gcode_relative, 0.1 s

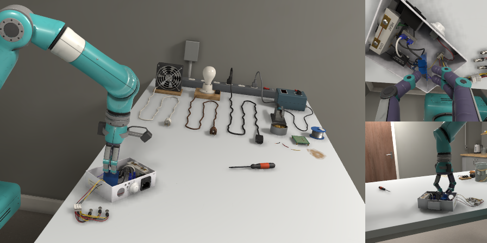R 172 -340 65, 5 7 -100, -100 -8 -5, 16, tips 0 -15 122, 10 15 123, -10 15 123. Camera -838 -581 573, 94 7 -34, 11 -99 11

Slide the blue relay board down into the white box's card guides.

G91 G1 X-0.3 Y0.2 Z-2.6 A0.0 B0.0 C0.0 S12.9
M100 (thumb) 0.0 -4.9 2.8
M100 (index) 0.0 4.0 1.7
M100 (middle) 0.0 4.0 1.7
